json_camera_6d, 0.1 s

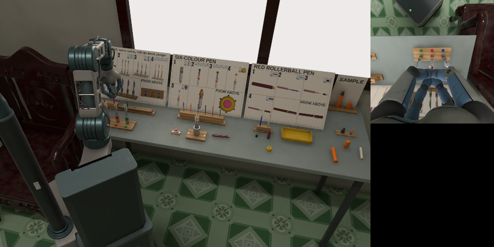R -366 -146 1614, 1 73 68, -52 -58 63, 0, tips 0 -9 157, 8 0 157, 0 9 157, -10 0 157. Base. Camera 1181, -1 -74 -68
{"arm": {"position": [-0.366, -0.146, 1.614], "rotation": [-0.855, 0.356, -0.376, -0.518, -0.578, 0.630], "gripper": 0.000, "thumb": [0.000, -0.009, 0.157], "index": [0.008, 0.000, 0.157], "middle": [0.000, 0.009, 0.157], "ring": [-0.010, 0.000, 0.157]}, "base": [0.000, 0.000, 0.000]}

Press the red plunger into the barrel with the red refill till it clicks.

{"arm": {"position": [-0.366, -0.142, 1.618], "rotation": [-0.855, 0.356, -0.376, -0.518, -0.578, 0.630], "gripper": 0.000, "thumb": [0.000, 0.004, 0.149], "index": [-0.012, 0.000, 0.143], "middle": [-0.001, -0.014, 0.142], "ring": [0.011, 0.000, 0.143]}, "base": [0.000, 0.000, 0.000]}
